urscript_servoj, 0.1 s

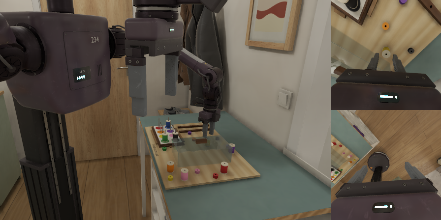R joints -31 146 51 100 -84 45 141, 466 -212 451, 0 0 -100, 0 -100 0, 110. L joints 87 76 -114 89 -63 -1 79, 418 468 78, 0 0 -100, 42 91 0, 40. Torso joints 835. Base. Camera 623 -545 559, -37 87 -34, 92 40 1
servoj([-0.5351, 2.5528, 0.8830, 1.7400, -1.4584, 0.7918, 2.4677]) # right
rq_move(0) # right
servoj([1.5186, 1.3180, -1.9883, 1.5617, -1.0990, -0.0093, 1.3819]) # left
rq_move(162) # left
set_torso([0.835])
set_base([0.000, 0.000, 0.0000])

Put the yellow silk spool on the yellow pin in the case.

servoj([-0.5357, 2.5541, 0.8824, 1.7373, -1.4588, 0.7929, 2.4659]) # right
servoj([1.5365, 1.3196, -2.0102, 1.5673, -1.0928, -0.0091, 1.3860]) # left
